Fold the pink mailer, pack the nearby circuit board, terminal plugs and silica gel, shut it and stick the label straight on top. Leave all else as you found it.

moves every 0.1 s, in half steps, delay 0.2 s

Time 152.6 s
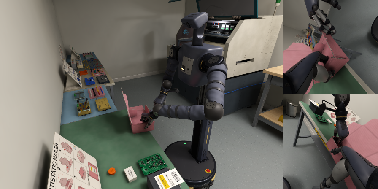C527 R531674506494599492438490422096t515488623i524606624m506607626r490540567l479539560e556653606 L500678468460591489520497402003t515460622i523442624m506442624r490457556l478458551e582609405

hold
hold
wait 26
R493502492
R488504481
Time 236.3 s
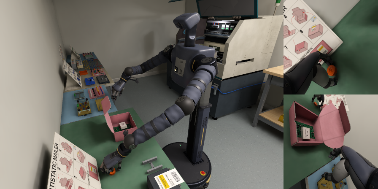C527 R447646525468593519449500414050t515514624i523579625m507579625r490540566l479539560e497618612 L454685388495600499599505516047t515484624i524423625m507423625r490460566l478461559e549602408

Lt500496500i500505500m500505500
Lt500496500i500505500m500505500
Lt500496500i500505500m500505500
Lt500501500i500505500m499500500
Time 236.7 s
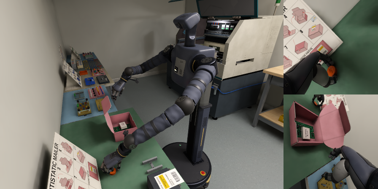C527 R447646525468593519449500414050t515514624i523579625m507579625r490540566l479539560e497618612 L454685388495600499599505516036t515480624i524429625m507429625r490460566l478461559e549602408

Li500505500m500499500
Li500505500
Lt500495500i500501500m500502500
L500496500t500491499i499501499m500504499r500500498l500499498
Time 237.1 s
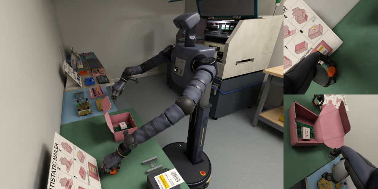C527 R447646525468593519449500414050t515514624i523579625m507579625r490540566l479539560e497618612 L454685388495600499599505516034t515481624i524434626m506430625r490460566l478461559e549602408

L500488500t500492499i499500499r500500497l501500497
L502470499i500502499l501500497e504470486
L506450500t501493499m500504499r500500497l501499498e511454475
L518430503m500505499r500500497l500500498e532438462
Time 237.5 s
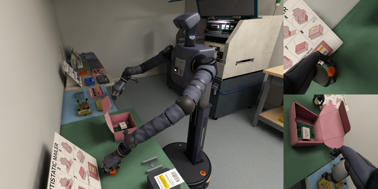C527 R446646525468593519449500414050t515514624i523579625m507579625r490540566l479539560e497618612 L453683388495600499599505516031t515478624i523434625m506430625r490460563l479461557e549599407

L534420508t501492498i499504499m500506498l500500498e544428454
L546420519t500491498r500500497l500500498e553428456
L553428533502498499500t500490498i499505499m499507498l501499498e559434462
L551450559502496499500t500488498r500499497l500499498e554452472
